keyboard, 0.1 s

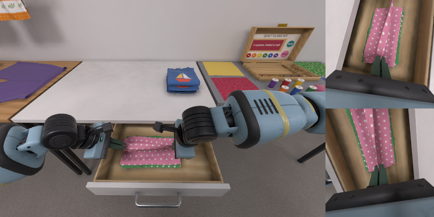R 46 415 251, -18 93 31, 1 -31 95, 2. L -160 429 261, 50 81 29, -2 35 -94, 2. Base. Head 0 42. Camera 1200, 0 67 74, 100 0 0

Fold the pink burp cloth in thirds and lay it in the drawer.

R> d1 r9 w6 k1 x2 L> r8 w6 k1 x2
